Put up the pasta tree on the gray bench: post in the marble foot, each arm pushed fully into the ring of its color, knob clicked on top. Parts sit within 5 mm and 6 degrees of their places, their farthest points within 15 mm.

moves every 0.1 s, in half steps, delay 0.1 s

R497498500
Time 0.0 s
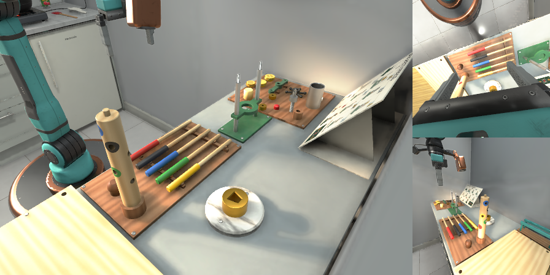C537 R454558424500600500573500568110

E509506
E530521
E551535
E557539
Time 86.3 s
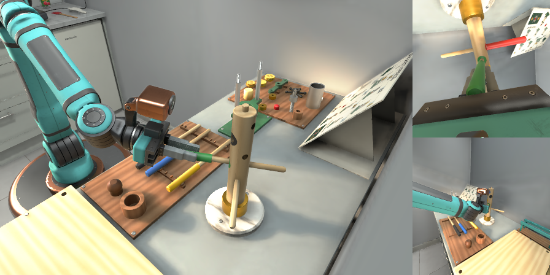C537 R500597363596521482519500598018

R554500494
R548500493
R542500494
R534498496
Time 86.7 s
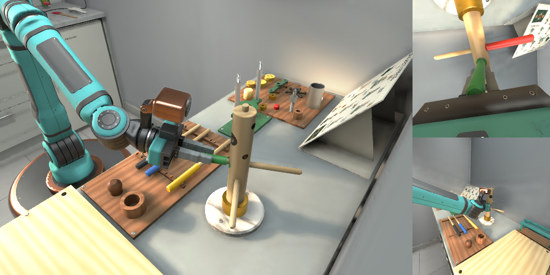C537 R507598362596521482519500598018

hold
hold
hold
R512498498
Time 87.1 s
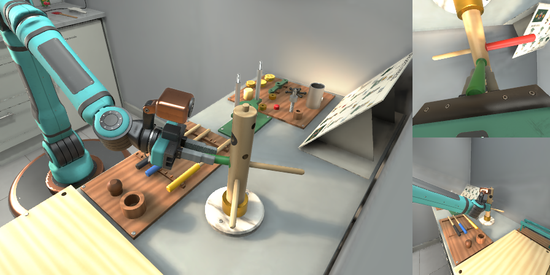C537 R508598361596521482518500598018

R500498498500502500510
R496498499
R494498503
hold
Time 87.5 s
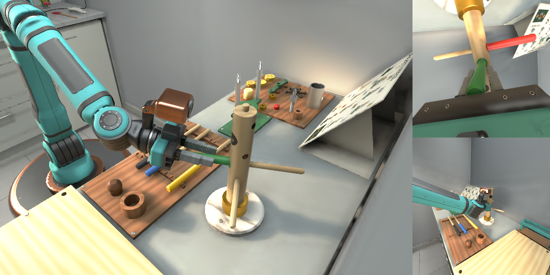C537 R508598361596522482519500598028

hold
hold
R483480507
R463464511500498500500
R443450521499490506500
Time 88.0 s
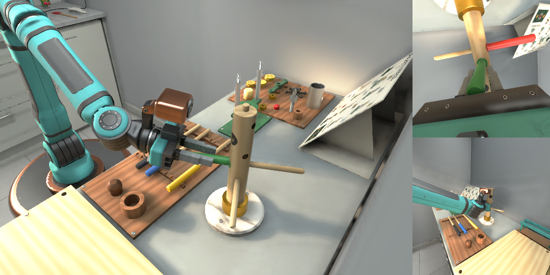C537 R507598361596522482519500598028

R432452529501480514500
R431466534502472522500
R433478538502466526500
R436496542501462528500
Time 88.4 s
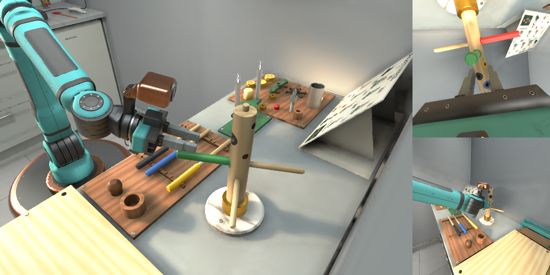C537 R497590366596527490510501600028

R438510547499462528500
R448528548498460528500
R459546545496460528500
R475560541496460530500
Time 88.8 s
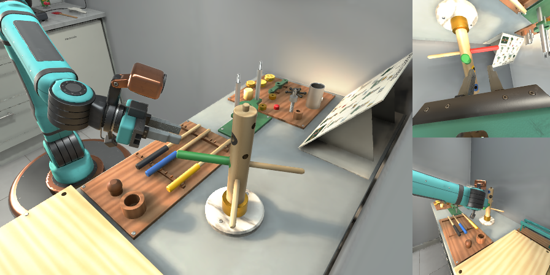C537 R488590372591540508491501600028

R487568538495460530500
R498568534491460527500
R505568533490460526500
R509568527488460526500
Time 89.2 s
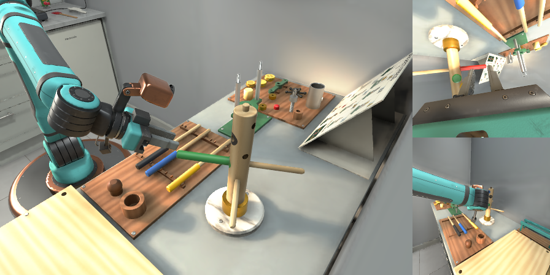C537 R484602379577557528465501594028

R513568525487460525500
R516568522486460524500
R516566521485462521500
R512564518484462521500
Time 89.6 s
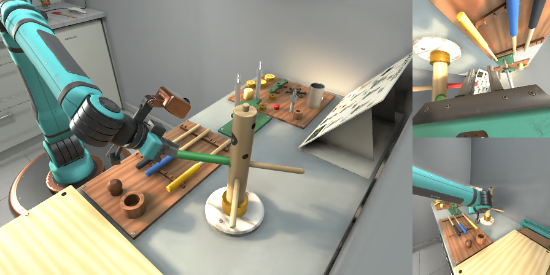C537 R486614383560570539445501583028

R508562513486464519500
R505556509487468518500
R504544504489476515500
R506530503494482511500
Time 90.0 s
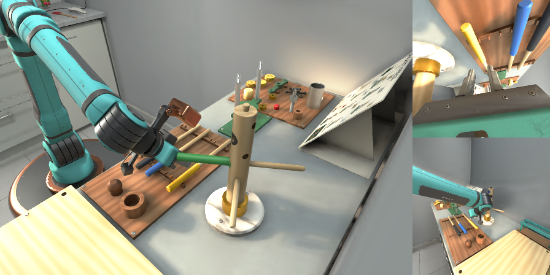C537 R487624386545579542429503571028

R506518503
hold
hold
hold
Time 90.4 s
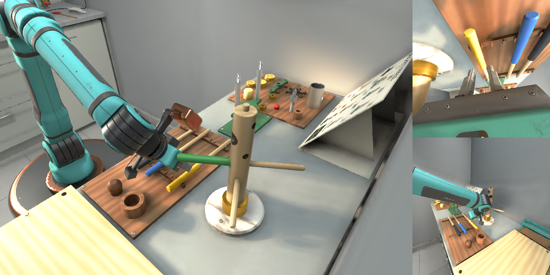C537 R487628386542582540426505567028

hold
R504524504509492513500
R504544504512488516500
R504562504513488518500
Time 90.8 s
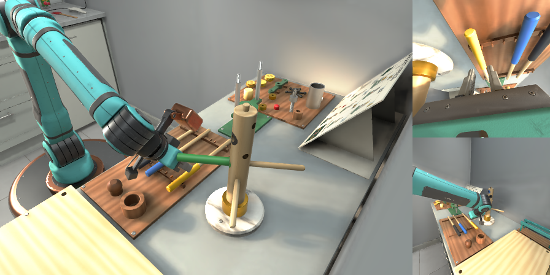C537 R487628386541582540425505567028

R505564503
R505552503
hold
R492500506
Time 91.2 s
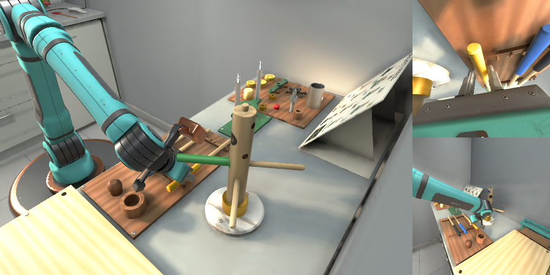C537 R488639386534582545423498563028

R495496504
hold
R498498501500500500472
hold
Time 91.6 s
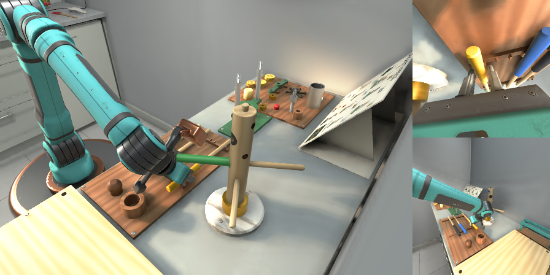C537 R488639386533582547422495563028

hold
hold
hold
hold
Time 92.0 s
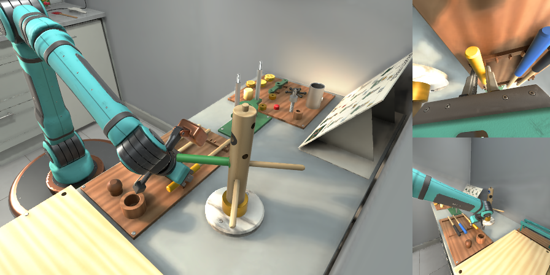C537 R488639386533582546423495563018

R494472502500500500500
R488446505500504500500
R476432515500516500500
R464436522500532500500
R455444531499542498500
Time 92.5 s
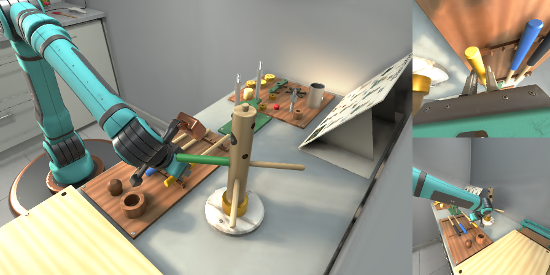C537 R486633387534582545425495566018

R451450536499548499500
R451454539497548500500
R452456541497548500500
R454456544497548501500
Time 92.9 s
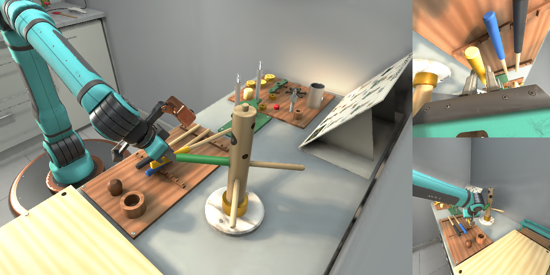C537 R479624393545582534444496583018

R455456546497550501500
R458456546499550502500
R463454545500550500500
R469454545498548499500
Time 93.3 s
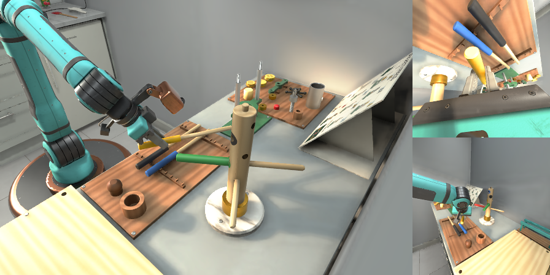C537 R471617400552583519471496596018

R475452546498548500500
R482450548498548502500
R490448547498550502500
R501448546498550500500
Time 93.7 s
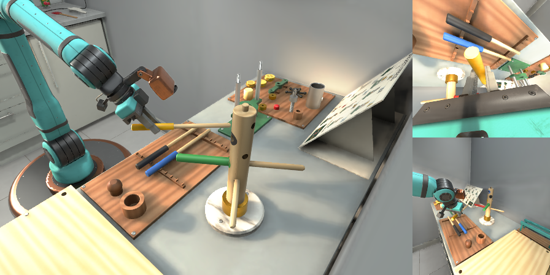C537 R467610408555584503499497600018

R511448543498548500500
R520450540500548500500
R528450535500548500500
R535456529500550500500
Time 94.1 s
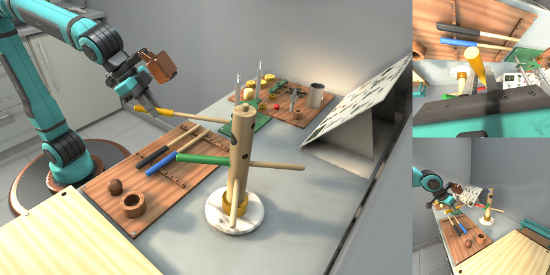C537 R468601415552584487527498596018

R545460524500550500500
R552466518500550500500
R558470514500548500500
R561478511498548501500
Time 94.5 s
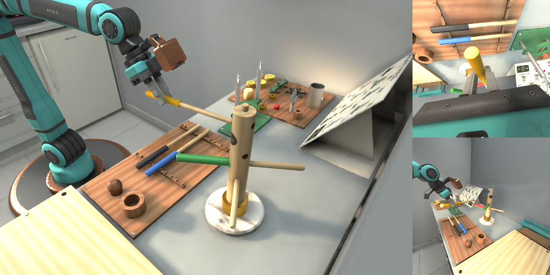C537 R475595419546584472554498584018

R564482505498550501500
R567486501498550501500
R566486496501550501500
R565488492502548501500
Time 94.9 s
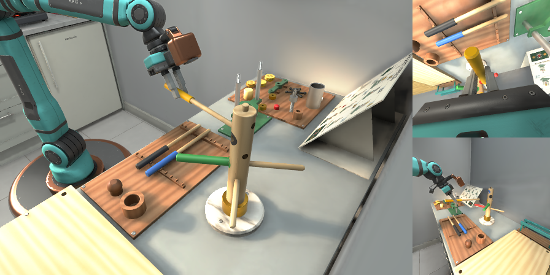C537 R485592420537585461573499568018

R563490489500546500500
R551492487499538502500
R538494489499530502500
R519496491500518500500
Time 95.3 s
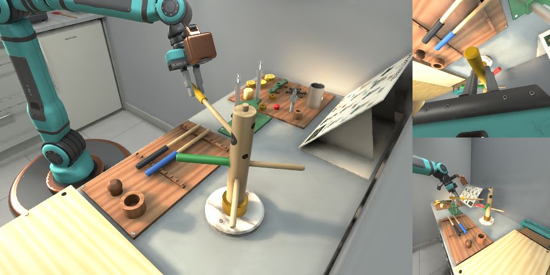C537 R497590419523585453590499543018

R509498495500510500500
R501496498
hold
hold
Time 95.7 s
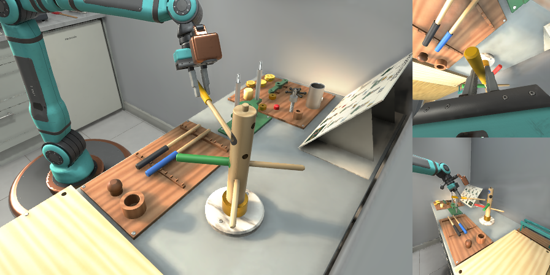C537 R500590418518585451594500535018

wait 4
R494498498
hold
hold
hold
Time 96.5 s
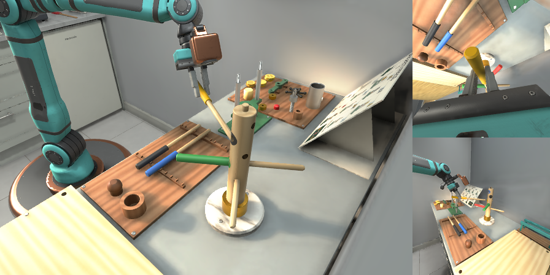C537 R500590417518585451594500535018

hold
R501496496500502500500
R505496491
R507498486498502499500
R506498483
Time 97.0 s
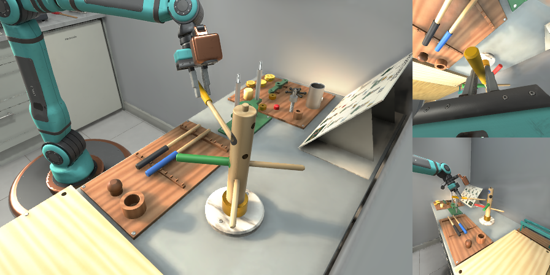C537 R501590416518585451594500534018

R504498482
R502498482
R502498484
R501496485
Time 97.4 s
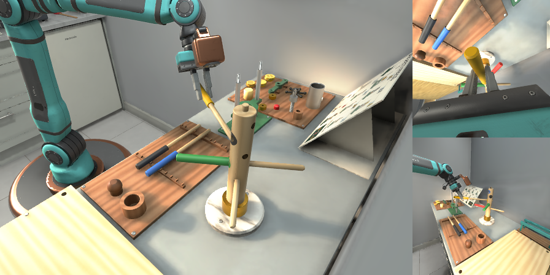C537 R502591414518585450594500534018

R500496489492500497500
R500494489485500495500
R500494489472500488500
R499490491463500485500
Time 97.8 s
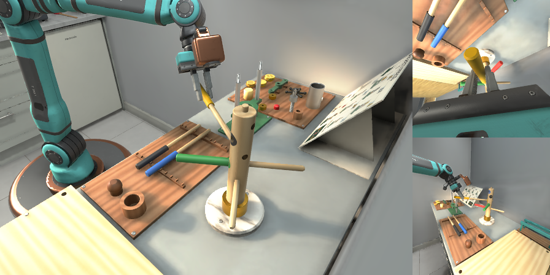C537 R502590412519583447594500534018

R498490493455500484500
R499488496453500483500
R499488497453498483500
R499488497453498482500
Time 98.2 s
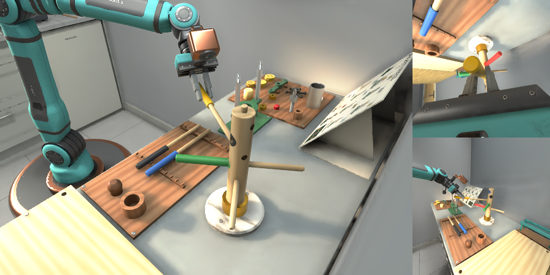C537 R502589411525565428594500533018

R498488499453500483500
R498488499453500483500
R497488501457500485500
R496490501459500485500
